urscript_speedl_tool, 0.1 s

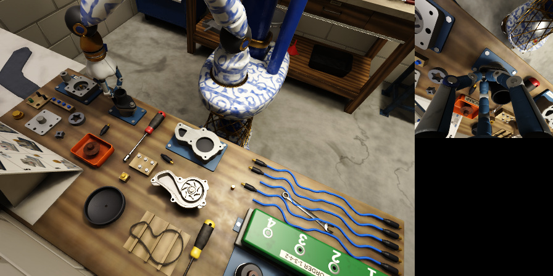R -308 579 563, 0 100 1, 93 0 -37, 8, tips 0 -12 146, 10 6 146, -10 6 145. Base. Camera 671, 5 84 55, 100 -5 0

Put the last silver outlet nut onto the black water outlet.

speedl(in_tool([0.000, 0.000, 0.023, 0.00, 0.00, 0.04]), a=5)
rq_move(255)
set_thumb([0.000, 0.000, 0.000])
set_index([0.000, 0.000, 0.000])
set_middle([0.000, 0.000, 0.000])
set_base([0.000, 0.000, 0.00])
